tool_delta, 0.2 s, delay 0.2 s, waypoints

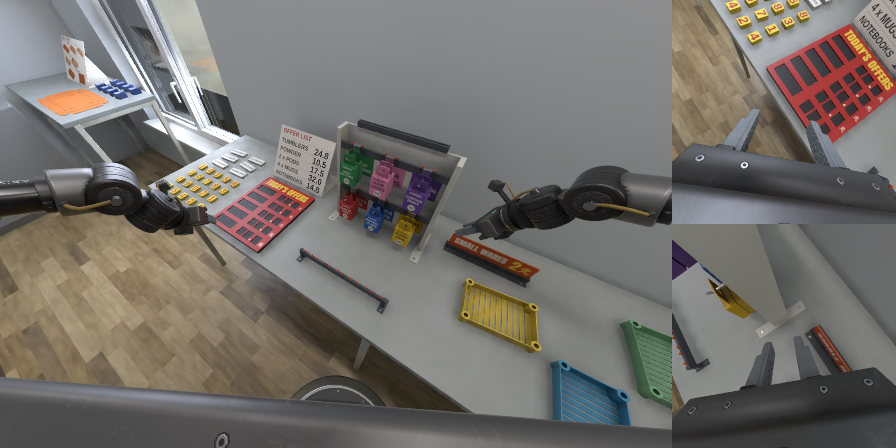R 381 512 422, -30 86 42, 82 2 57, 28. L -420 519 458, -11 82 57, 98 0 20, 66. Base. Camera 690, 0 76 66, 100 0 0

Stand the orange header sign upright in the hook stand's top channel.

R442590519520506467500 L500500501499500501500 B500500500
